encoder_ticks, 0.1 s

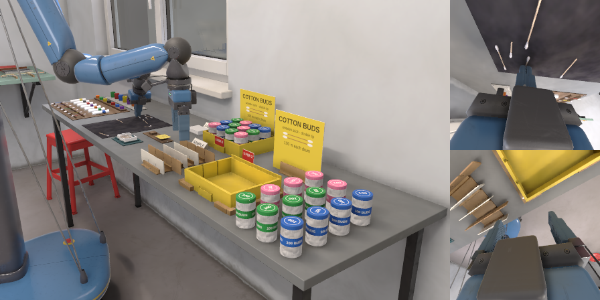R joints 26 16 89 0 -105 -26, 483 -416 162, 0 0 -100, 0 -100 0, 94. L joints 14 6 73 -25 -81 -85, 428 398 25, -11 41 -91, -97 -25 0, 1. Torso joints 736. Base. Camera 275 -1599 511, 26 91 -32, 96 -28 -1
2349,2227,3065,2048,852,1747,94,2203,2121,2881,1759,1127,1083,1,736,0,0,2048

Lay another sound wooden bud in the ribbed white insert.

2350,2227,3064,2048,853,1747,94,2172,2099,2943,1762,1078,1094,0,736,0,0,2048
